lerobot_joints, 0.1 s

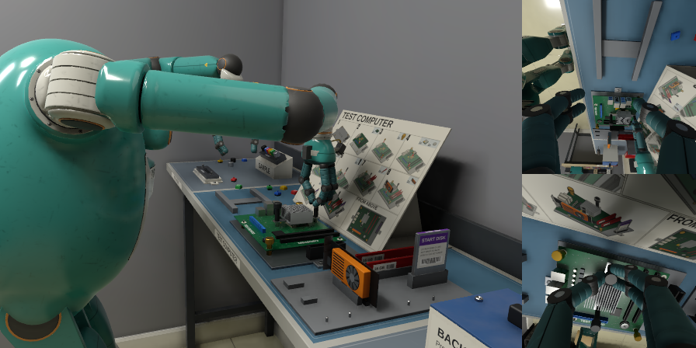R joints 88 36 -66 79 -97 93 -48, 525 -72 926, 0 0 -100, 31 -95 0, 6, tips 0 -12 145, 12 10 146, -12 12 147. L joints 80 76 -58 117 -72 74 58, 408 166 1013, 0 -38 -93, 100 0 0, 68, tips 0 43 145, 12 -42 147, -12 -42 147. Torso joints 475. Base. Camera 45 -966 1223, 35 91 -23, 94 -35 2
{"right_j1.pos": 87.8, "right_j2.pos": 36.0, "right_j3.pos": -66.0, "right_j4.pos": 78.7, "right_j5.pos": -97.0, "right_j6.pos": 92.7, "right_j7.pos": -48.2, "right_grip.pos": 4, "right_thumb_x.pos": 0.0, "right_thumb_y.pos": -11.9, "right_thumb_z.pos": 144.8, "right_index_x.pos": 11.5, "right_index_y.pos": 9.9, "right_index_z.pos": 145.6, "right_middle_x.pos": -11.5, "right_middle_y.pos": 11.6, "right_middle_z.pos": 146.5, "left_j1.pos": 80.0, "left_j2.pos": 76.4, "left_j3.pos": -58.2, "left_j4.pos": 117.0, "left_j5.pos": -71.8, "left_j6.pos": 73.9, "left_j7.pos": 57.7, "left_grip.pos": 54, "left_thumb_x.pos": 0.0, "left_thumb_y.pos": 43.2, "left_thumb_z.pos": 145.3, "left_index_x.pos": 11.5, "left_index_y.pos": -41.6, "left_index_z.pos": 146.6, "left_middle_x.pos": -11.5, "left_middle_y.pos": -41.8, "left_middle_z.pos": 146.5, "t1.pos": 474.7, "forward.pos": 0.0, "left.pos": 0.0, "turn_left.pos": 0.0}

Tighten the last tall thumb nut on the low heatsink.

{"right_j1.pos": 87.4, "right_j2.pos": 35.6, "right_j3.pos": -65.2, "right_j4.pos": 78.4, "right_j5.pos": -97.4, "right_j6.pos": 93.3, "right_j7.pos": -22.4, "right_grip.pos": 0, "right_thumb_x.pos": 0.0, "right_thumb_y.pos": 14.1, "right_thumb_z.pos": 129.8, "right_index_x.pos": 11.5, "right_index_y.pos": -9.1, "right_index_z.pos": 136.6, "right_middle_x.pos": -11.5, "right_middle_y.pos": -11.4, "right_middle_z.pos": 135.5, "left_j1.pos": 80.0, "left_j2.pos": 76.5, "left_j3.pos": -58.2, "left_j4.pos": 117.0, "left_j5.pos": -71.8, "left_j6.pos": 73.9, "left_j7.pos": 57.7, "left_grip.pos": 54, "left_thumb_x.pos": 0.0, "left_thumb_y.pos": 43.4, "left_thumb_z.pos": 145.3, "left_index_x.pos": 11.5, "left_index_y.pos": -41.6, "left_index_z.pos": 146.5, "left_middle_x.pos": -11.5, "left_middle_y.pos": -42.6, "left_middle_z.pos": 146.5, "t1.pos": 474.9, "forward.pos": -0.1, "left.pos": -0.1, "turn_left.pos": 0.0}
